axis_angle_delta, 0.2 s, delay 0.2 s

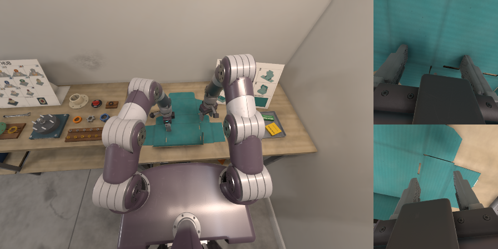R 480 -156 944, 0 2 -100, 43 -90 -2, 60. L 491 87 865, 0 0 -100, -100 -1 0, 93. Base. Camera 6 -5 1670, 50 -3 -86, -6 -100 0

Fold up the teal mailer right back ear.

right position: 4.6 -1.3 -6.1; rotation: 0.15 0.04 -0.99 23.9
left position: -0.2 0.0 -1.2; rotation: 0.28 0.78 -0.56 0.2; gripper: 9.4
base: 0.0 0.0 0.0
